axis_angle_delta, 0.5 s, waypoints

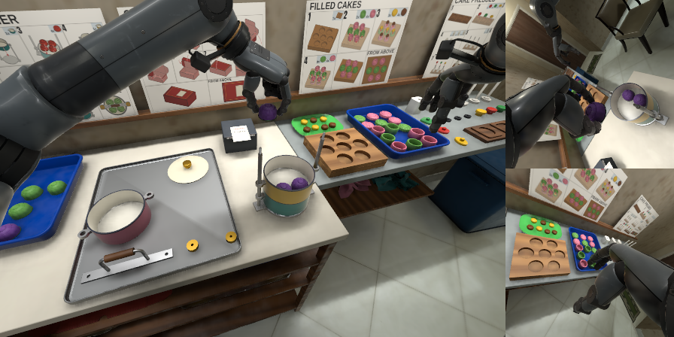R 521 -471 261, 0 0 -100, 86 -51 0, 80, tips 17 -1 124, 28 95 125, 6 95 125, -13 40 67. L 566 -98 281, 24 -9 -97, 18 98 -5, 23, tips 17 -19 124, 26 -72 125, 6 -44 68, -13 -41 61. Base. Head -7 43. Camera 132 -10 511, 72 -9 -69, -12 -99 0

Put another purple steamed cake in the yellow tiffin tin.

right position: 0.0 0.0 0.0; rotation: 0.94 0.11 0.32 0.1; gripper: 8.0; thumb: 0.0 0.0 0.0; index: 0.0 0.0 0.0; middle: 0.0 0.0 0.0; ring: 0.0 0.0 0.0
left position: -0.7 -7.5 -4.5; rotation: 0.01 0.01 -1.00 13.9; gripper: 0.8; thumb: 0.1 -0.4 -0.1; index: 0.0 0.4 -0.1; middle: 0.0 0.0 0.0; ring: 0.0 0.0 0.0
base: 0.0 0.0 0.0
